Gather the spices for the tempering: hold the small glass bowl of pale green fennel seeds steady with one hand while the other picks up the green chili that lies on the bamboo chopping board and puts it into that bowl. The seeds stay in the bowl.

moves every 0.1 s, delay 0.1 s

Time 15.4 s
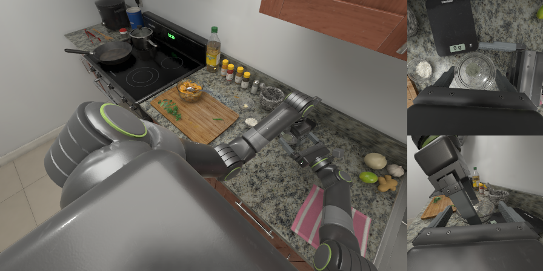C554 R590640355459500591591500541110e576615246 L591644353532594514541499409090e515615308

R496498503
hold
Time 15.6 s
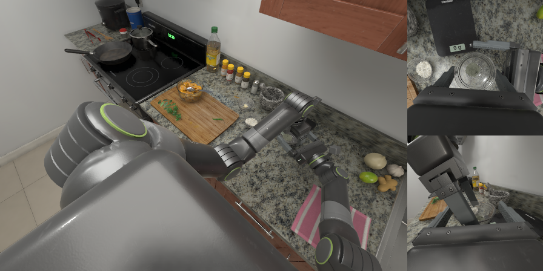C554 R589640357459500591591500541110e576613247 L591644353532594514541499409090e515615308

hold
R499498497500500500460
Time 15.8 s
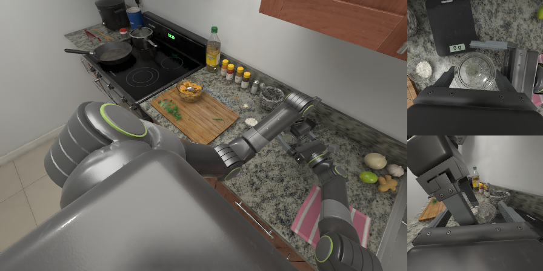C554 R589640357459500591591500541110e576614247 L591644353532594514541499409090e515615308

R499498497500500500460
R499498498500500500460
hold
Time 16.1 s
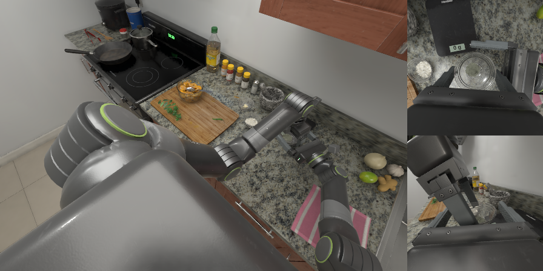C554 R589640357459500591591500541108e576614247 L591644353532594514541499409090e515615308

R499498498500500500460
R499498497500500500460
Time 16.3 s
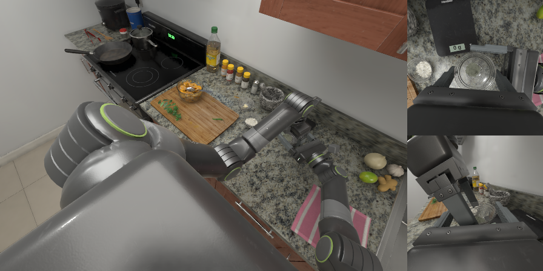C554 R589640357459500591591500541090e576613247 L591644353532594514541499409090e515615308

R499498497500500500490
R499498498500500500490
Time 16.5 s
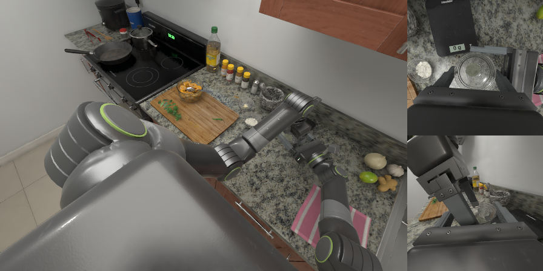C554 R589640357459500591591500541090e576614247 L591644353532594514541499409090e515615308

R499498498500500500490
hold
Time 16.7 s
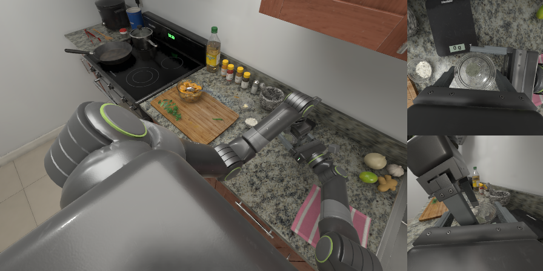C554 R589640357459500591591500541090e576613247 L591644353532594514541499409090e515615308

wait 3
L498499499501500501512
hold
L499499499500500500500
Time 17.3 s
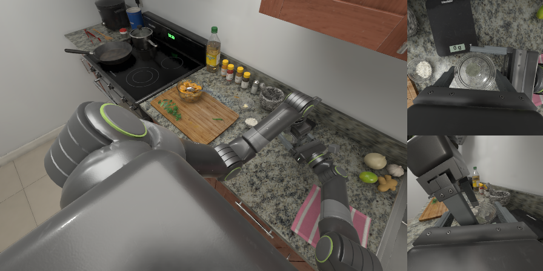C554 R589640357459500591591500541090e576613247 L591644353531594514542500409090e515615308

hold
hold
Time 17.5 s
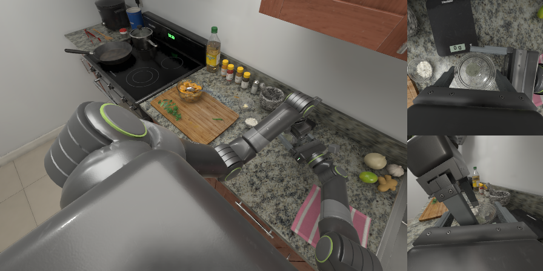C554 R589640357459500591591500541090e576613247 L591644354531594514542500409098e515615308

hold
L498492498
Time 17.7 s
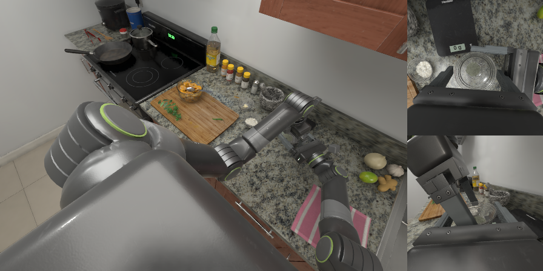C554 R589640357459500591591500541090e576613247 L591644354531594514542500409102e515615308

L495479497
L489470501500501501492
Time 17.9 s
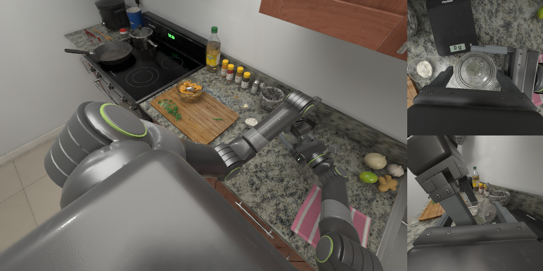C554 R589640357459500591591500541090e576613247 L591641353531594514542500409102e515615308

L479470507500503502500
L469479516499505504500
